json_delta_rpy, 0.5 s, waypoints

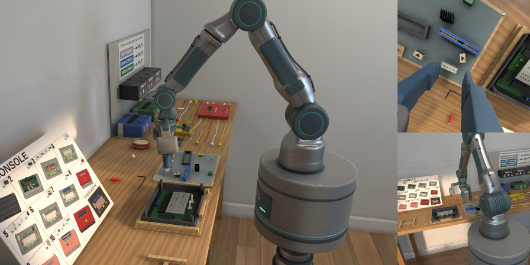R 495 -96 58, -4 -1 -100, 16 99 -2, 49. Base. Camera 675 1180 660, -21 -91 -35, -98 21 4

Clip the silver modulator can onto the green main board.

{"arm": {"position": {"x": 6.5, "y": -20.7, "z": -14.8}, "rotation": {"roll": 0.5, "pitch": -2.6, "yaw": -9.3}}, "base": {"forward": 0.6, "left": -0.3, "turn_left": 0.0}}
